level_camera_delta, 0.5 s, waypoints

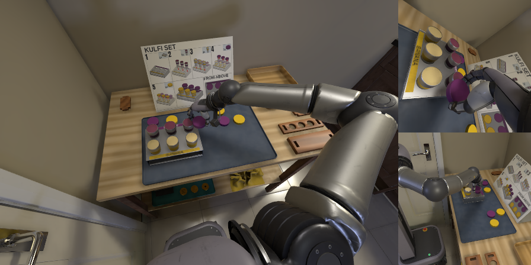R -1 491 397, 0 100 0, -86 0 51, 48, tips 13 7 105, 20 68 105, 5 67 105, -9 36 47. Base. Head -19 55. Camera 1424, 0 82 57, 100 0 0

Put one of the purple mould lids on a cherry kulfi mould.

R454487519500500500485t501520498i499490499m500489498r500500501 B500500500 E501500
